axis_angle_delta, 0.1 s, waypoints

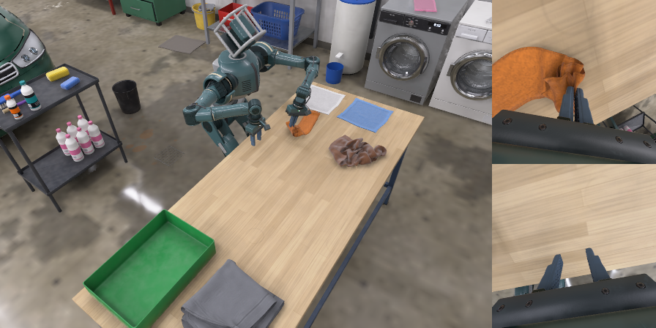R 387 -343 144, 1 0 -100, 0 -100 0, 42. L 419 -33 57, -15 -22 -96, -55 -79 27, 4. Base. Camera 1217 -1493 1350, -45 57 -69, 81 58 -4

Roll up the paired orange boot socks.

right position: 0.0 0.0 0.0
left position: 0.3 0.4 0.3; rotation: -0.74 0.53 0.41 2.4; gripper: 0.6
base: -0.1 0.0 0.0
